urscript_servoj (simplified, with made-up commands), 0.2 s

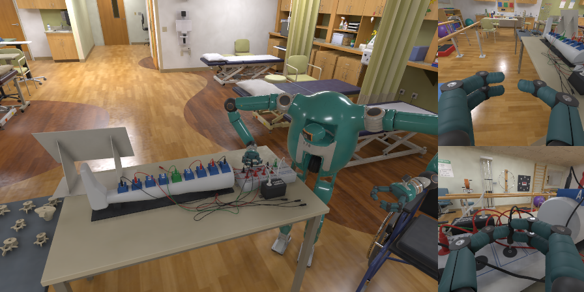R joints 48 83 -118 124 -93 -82 -129, 327 -293 108, 91 41 5, 41 -91 6, 2, tips 0 -11 129, 12 8 130, -12 9 131. L joints 77 100 -92 109 -141 -23 -43, 524 310 253, 69 -67 -28, -70 -72 -1, 19, tips 0 19 130, 12 -17 130, -12 -17 130. Torso joints 477. Base. Camera 1488 156 912, -76 -44 -49, -51 86 2
right: servoj([0.8362, 1.4457, -2.0654, 2.1634, -1.6187, -1.4332, -2.2572])
right: rq_move(251)
right: set_thumb([0.000, -0.011, 0.129])
right: set_index([0.012, 0.008, 0.130])
right: set_middle([-0.012, 0.009, 0.131])
left: servoj([1.3357, 1.7375, -1.6103, 1.9002, -2.4590, -0.4015, -0.7437])
left: rq_move(217)
left: set_thumb([0.000, 0.019, 0.130])
left: set_index([0.012, -0.017, 0.130])
left: set_middle([-0.012, -0.017, 0.130])
set_torso([0.477])
set_base([0.000, 0.000, 0.0000])

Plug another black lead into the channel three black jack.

right: servoj([0.8307, 1.4301, -2.0599, 2.1472, -1.6143, -1.4365, -2.2559])
right: rq_move(255)
right: set_thumb([0.000, 0.006, 0.117])
right: set_index([0.012, -0.006, 0.122])
right: set_middle([-0.012, -0.007, 0.121])
left: set_index([0.012, -0.018, 0.131])
left: set_middle([-0.012, -0.017, 0.131])
set_base([0.000, 0.000, -0.0001])
